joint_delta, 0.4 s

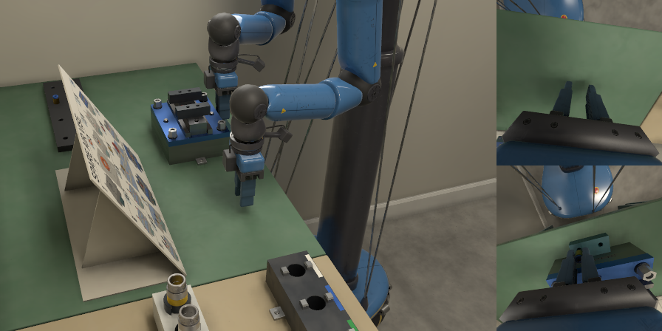R joints -47 -13 123 0 -110 47, 259 -21 913, 0 0 -100, 0 100 0, 15. L joints 22 -20 125 0 -106 -21, 294 299 897, 0 0 -100, -1 100 0, 29. Torso joints 759. Base. Camera 611 1295 1711, -25 -78 -58, -96 28 4

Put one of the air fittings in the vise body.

R500497487500516500492 B500500500
